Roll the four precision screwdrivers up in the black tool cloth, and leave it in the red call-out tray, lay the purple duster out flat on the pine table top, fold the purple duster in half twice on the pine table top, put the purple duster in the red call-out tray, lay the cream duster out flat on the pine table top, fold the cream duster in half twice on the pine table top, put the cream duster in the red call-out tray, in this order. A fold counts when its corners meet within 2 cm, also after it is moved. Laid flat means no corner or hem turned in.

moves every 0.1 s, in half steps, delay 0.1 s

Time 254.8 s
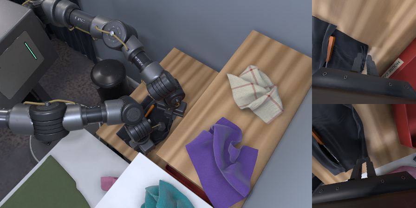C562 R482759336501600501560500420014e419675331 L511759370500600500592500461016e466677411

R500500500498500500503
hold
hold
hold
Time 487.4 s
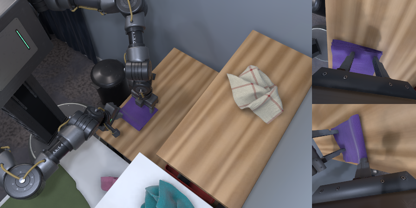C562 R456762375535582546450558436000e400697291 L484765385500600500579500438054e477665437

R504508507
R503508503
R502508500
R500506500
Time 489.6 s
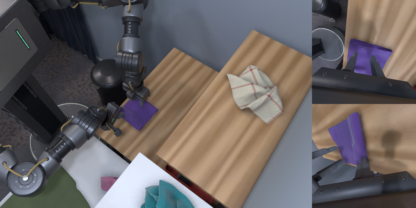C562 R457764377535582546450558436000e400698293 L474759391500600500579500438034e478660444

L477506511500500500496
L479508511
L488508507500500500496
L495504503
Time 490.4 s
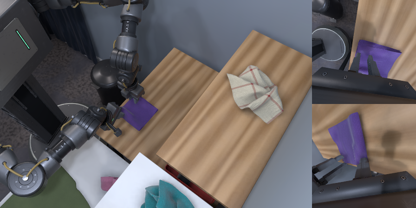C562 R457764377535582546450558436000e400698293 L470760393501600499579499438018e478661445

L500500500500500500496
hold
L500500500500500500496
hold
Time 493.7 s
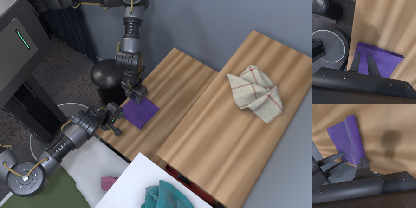C562 R457765377535582546450558436000e400699293 L473765396500600500579500438022e479665448

hold
hold
R500492500
R499484498
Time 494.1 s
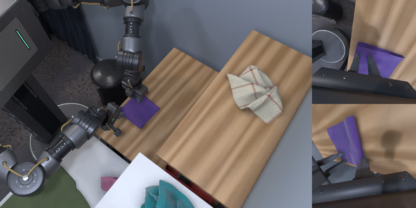C562 R457764377535582546450558436000e400698293 L473765396500600500579500438022e479665448

R499480498498500500500
R502482500
R508486510e514484512
R514490518e516486517
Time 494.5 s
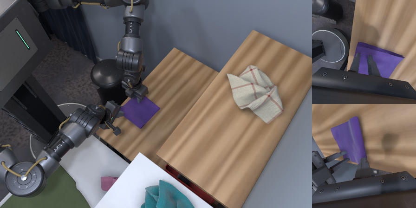C562 R457760377536582545450557435000e402695293 L473765396500600500579500438022e479665448

R514500518
R513508514
R508512508
R506512508
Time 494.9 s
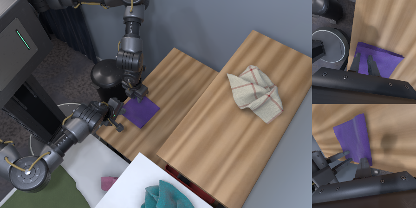C562 R459761380535582545450557435000e404695296 L473765396500600500579500438022e479665448

R506512508
R506512508
R503512505
R502510500
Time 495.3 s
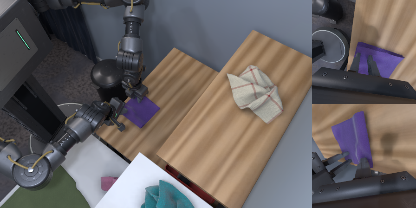C562 R461764381535582545450557435000e404697298 L473765396500600500579500438022e479665448

R500508500
R500510500
hold
hold
hold
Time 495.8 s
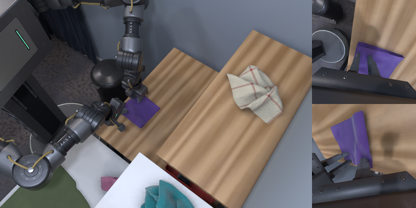C562 R461764381536582545450558436000e404697298 L473765396500600500579500438022e479665448

L503504503
R500510500 L505504505
L506506508
L506506508
L506506508498502500500e500494506
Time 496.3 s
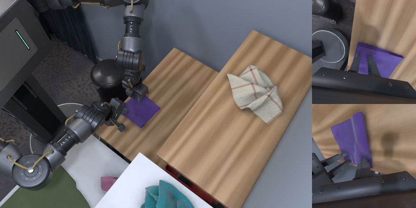C562 R461764381536582545450558436000e404697298 L474765397500600500579500438022e479665449

L506506508e500494506
L506506508500500500500e500500502
hold
hold
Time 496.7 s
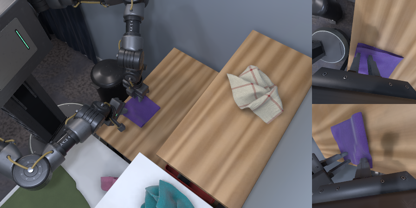C562 R461764381536582545450558436000e404697298 L474765397500600499578500438022e479664449

hold
R500500498
R499490498
R500480494500500502500
R497472489497502503507
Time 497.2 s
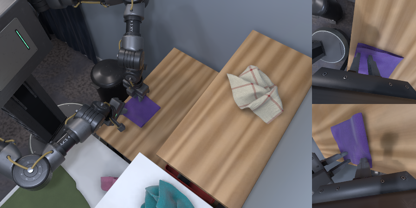C562 R460763381535582545450557435000e404697298 L474765397500600499578500438022e479664450

R492470475495502505500
R487470464492500506508
R483470452492500506500
R480470449492500508504
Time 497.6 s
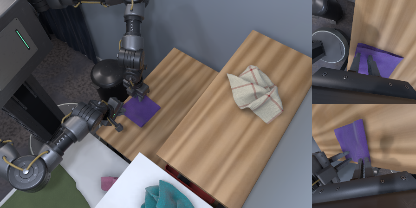C562 R459757377533584542448554434006e404691295 L474765398500600499578500438022e479664450

R481470446492500508500
R481470446490498508505
R481472444490500508500
R481472444492500506506
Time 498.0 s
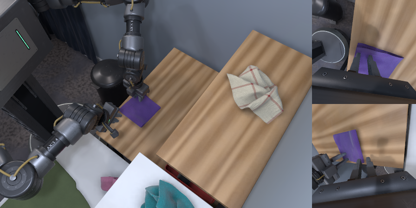C562 R454750364529589536445546430015e401681287 L474765398500600499578500438022e479664450

R484476442492500506500
R486478441492500506505e482462473
R486476441492500508500
R485476445492500506500
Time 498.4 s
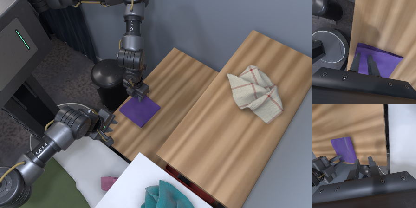C562 R451745354526591532443541428026e398676283 L474765398500600500578500438022e479664450

R490486465
hold
R500500498500500502500
R502500500
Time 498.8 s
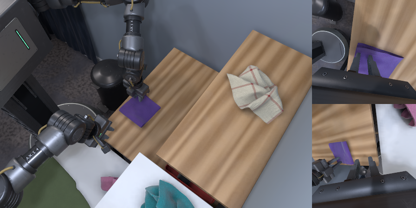C562 R449742346523593529442537427026e395672279 L474765398500600500578500438022e479664450

hold
hold
L500508500
L495508503502498499500
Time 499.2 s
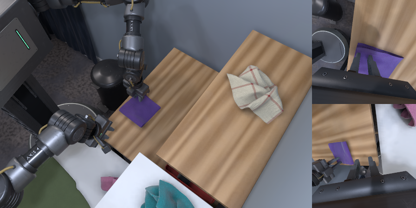C562 R449742346523593529442537427026e396672279 L474765398500600500578500438022e479664449

L492508506
L487508509
L487508511
L486508513500500502500
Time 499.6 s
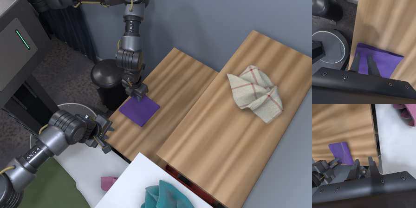C562 R449742346523593529442537427026e396672279 L473765398501600500579500439022e479663449

L486508513
L484508513
L484508513
L484508513
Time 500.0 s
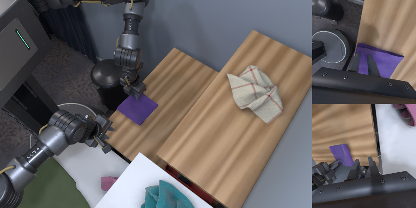C562 R449742346523593529442537427026e396672279 L470765400500600500579500438022e479664451

L484508513
L486508513
L486508513
L489508512
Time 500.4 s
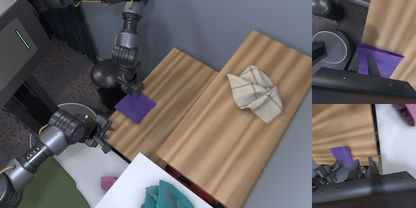C562 R449742346523593529442537427026e396672279 L468765402500600500579500438022e479664452

hold
hold
hold
L495498503
L495490503
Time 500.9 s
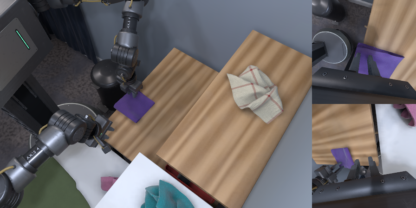C562 R449742346523593529442537427026e396672279 L467765403500600500579500439022e479664453

L496484501
L493482502499500498504
L486486505492500490500
L482494508486500482508
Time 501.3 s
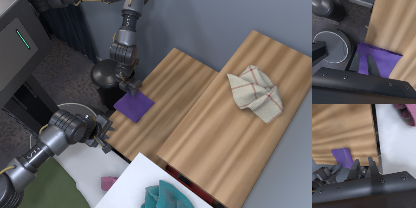C562 R449742346522593529442537427026e396672279 L466763404500600500579500439022e479662454

L479498509483500479500
L479502509483500477504
L482504506481500477500
L485506502481500477505e501514496
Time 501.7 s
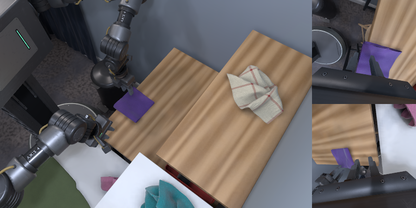C562 R449742346523593529442537427026e396672279 L462762405516598488577480440034e480664458

L487506501481500477500e501518490
L490508499481500477505
L490508498481500477500
L493508496483500477500
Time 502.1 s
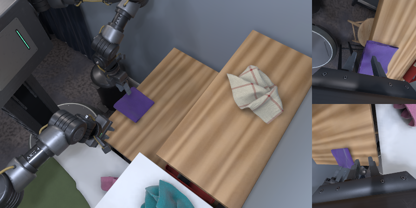C562 R449742346523593529442537427026e396672279 L460763405530592476573462443044e480667456

L495508495483500477500
L496508493483500477500e489522415
L498508491483500477500e471500346
L502504490486500482500e449484312
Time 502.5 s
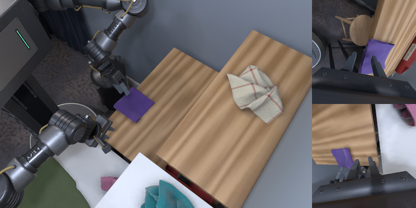C562 R449742346522593529442536427026e396672279 L458765405546581464564442450044e477673437

L507500487490500489500e454490365
L511500488496500493500e475504434
L512502493497500495500e489512479
L514504495497500495500e497512489
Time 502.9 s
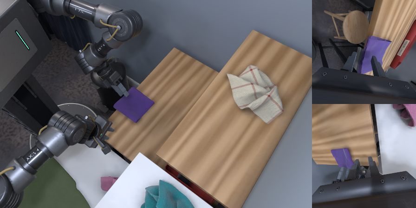C562 R449742346523593529442537427026e396672279 L459765402551575459559434454044e471673419

L512504495e495514497
L508502492499500496500e501512496
L506502493499500498500e496506499
Le496502499
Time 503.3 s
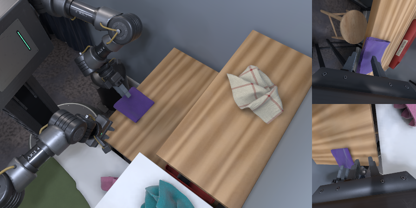C562 R449742346522593529442536427026e396672279 L461766401553574458558433454044e470675419

L500502502
hold
hold
hold
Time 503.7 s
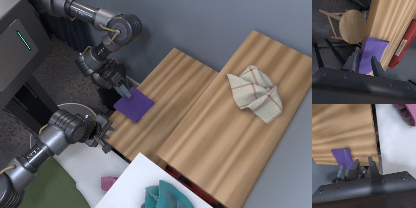C562 R449742346522593529442537427026e396672279 L461766401553573458558432455044e470675418

L500500500500500500496e503500513
L502498500502498500500e508498525
L502496499502498500496e517502548
L502496499502500500496e522506561
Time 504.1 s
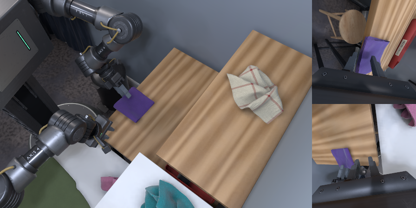C562 R449742346523593529442537427026e396672279 L461766401553574458558432455040e471675421

L502498500500500500496e519506546
L500498500500500500496e510502519
L499498498500500500496e503500503
hold
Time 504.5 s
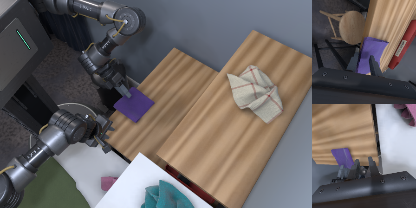C562 R449742346523593529442537427026e396672279 L462765401554574459558433455032e474676429

hold
hold
L500500502500500500496
hold
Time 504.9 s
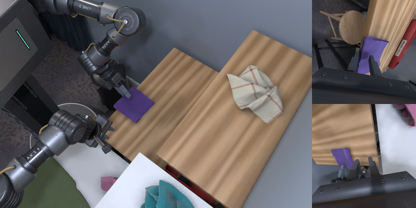C562 R449742346523593529442537427026e396672279 L462765400553574459558433454026e474676429

L498498500500500500496
hold
L500500500500500500496
hold
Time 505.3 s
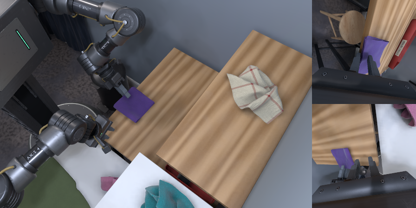C562 R449742346523593529442537427026e396672279 L461765400553574459558433454022e474676428

L500500500500500500496
hold
L500500500500500500496
hold
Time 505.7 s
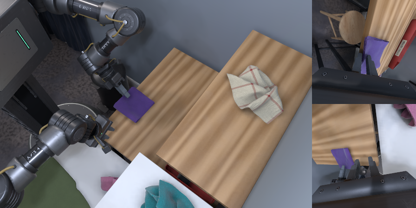C562 R449742346523593529442537427026e396672279 L462765400553574459558433454010e474676428

L500500500500500500497
hold
hold
L500502500500500500497
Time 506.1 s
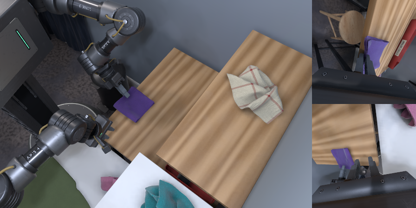C562 R449742346523593529442537427026e396672279 L462765400554574459558433454006e474676428

hold
hold
hold
hold
L496506501501500502505
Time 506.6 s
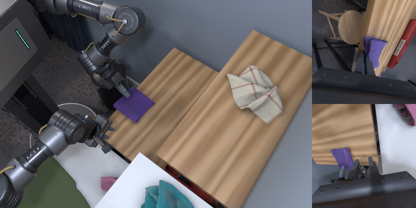C562 R449742346523593529442537427026e396672279 L462765400554573458557432455004e474675429

Le512508528
L500500500503500505500e521510573
L506492500e523510597
L507488498501500504500e517510589
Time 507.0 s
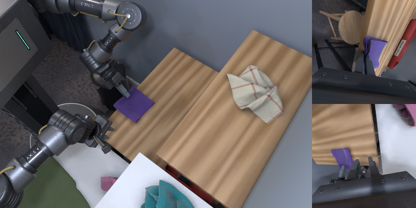C562 R449742346523593529442537427026e396672279 L462764400553574459559433454004e476676435

L509484496501500502500
L510484494501500502500
L514476493501502502500
L520470493
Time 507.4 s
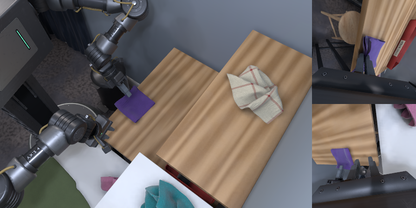C562 R449742346523593529442537427026e396672279 L465761399551576460560435453004e479676451

L527464492500500502500
L531462491
L533460490
L533460492
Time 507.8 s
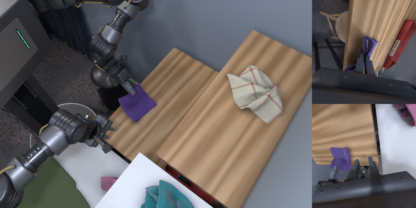C562 R449742346523593529442537427026e396672279 L471753397551577460561436453004e480670461

L533458492
L535458492501500502500
L542458490500500500500
L548460489497500497500
